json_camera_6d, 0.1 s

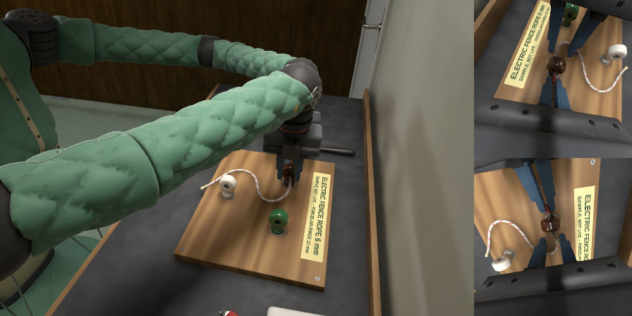R 112 34 757, 3 76 65, 98 9 -15, 26. L 128 10 822, -11 99 -9, -98 -10 16, 6. Camera 1371, -2 -80 -60
{"right": {"position": [0.112, 0.034, 0.757], "rotation": [0.174, -0.645, 0.744, 0.984, 0.092, -0.151], "gripper": 0.026}, "left": {"position": [0.128, 0.010, 0.822], "rotation": [-0.152, -0.104, -0.983, -0.982, -0.099, 0.162], "gripper": 0.006}}

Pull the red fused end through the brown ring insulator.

{"right": {"position": [0.106, 0.013, 0.732], "rotation": [0.174, -0.645, 0.744, 0.984, 0.093, -0.150], "gripper": 0.031}, "left": {"position": [0.125, -0.007, 0.846], "rotation": [-0.012, -0.017, -1.000, -1.000, 0.010, 0.012], "gripper": 0.000}}
